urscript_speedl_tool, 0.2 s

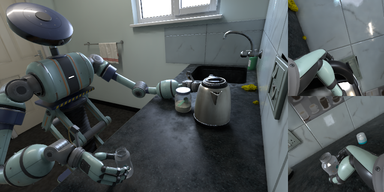R -121 431 383, 78 47 41, 46 0 -89, 45, tips 15 15 125, 21 75 126, 4 75 126, -12 72 122. L 323 320 714, -3 -34 -94, -99 -9 7, 59, tips 21 30 114, 22 -46 82, 6 -42 72, -10 -38 65. Camera 481, -5 43 90, 99 11 0

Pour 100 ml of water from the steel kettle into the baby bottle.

speedl(in_tool([0.000, 0.000, 0.000, 0.00, 0.00, 0.00]), a=5) # right
rq_move(145) # right
set_thumb([0.000, 0.000, 0.000]) # right
set_index([0.000, 0.000, 0.000]) # right
set_middle([0.000, 0.000, 0.000]) # right
set_ring([0.000, 0.000, 0.000]) # right
speedl(in_tool([0.000, 0.000, 0.000, 0.00, 0.00, 0.00]), a=5) # left
rq_move(100) # left
set_thumb([0.000, 0.000, 0.000]) # left
set_index([0.000, 0.000, 0.000]) # left
set_middle([0.000, 0.000, 0.000]) # left
set_ring([0.000, 0.000, 0.000]) # left
